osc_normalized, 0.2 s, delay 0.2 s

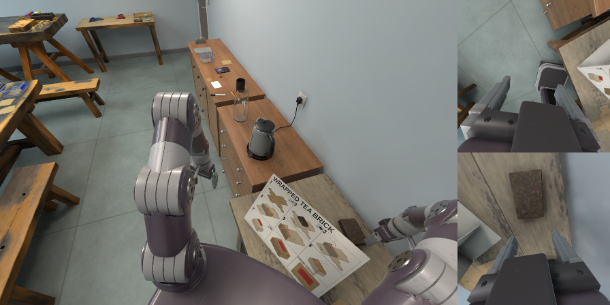R 477 -427 129, 0 0 -100, 55 -83 0, 72. L 392 318 222, 0 0 -100, 0 -100 0, 94. Base. Camera 16 31 933, 61 27 -75, 41 -91 0

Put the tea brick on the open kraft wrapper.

[0.060, 0.045, -0.049, 0.000, 0.001, -0.028, -0.73, -0.003, 0.001, 0.001, 0.000, 0.000, 0.000, -1.00, 0.000, 0.000, 0.000]
